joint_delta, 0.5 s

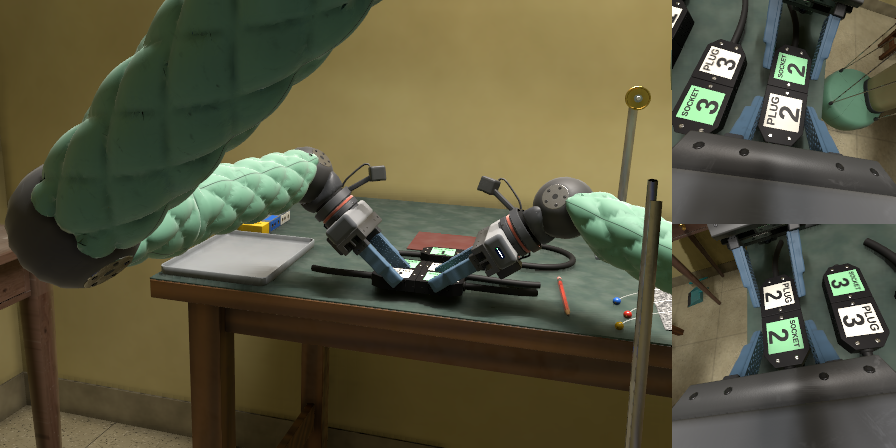R joints 23 1 -48 88 51 -58 140, 662 315 837, 8 81 -59, 99 -11 0, 54. L joints 13 47 -20 92 95 -82 95, 670 384 836, -7 -73 -68, -99 10 0, 54. Torso joints 826. Camera -366 298 1174, 95 17 -25, 18 -98 2

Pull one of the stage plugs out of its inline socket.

R501500501505499495504486 L502509508490512489490486
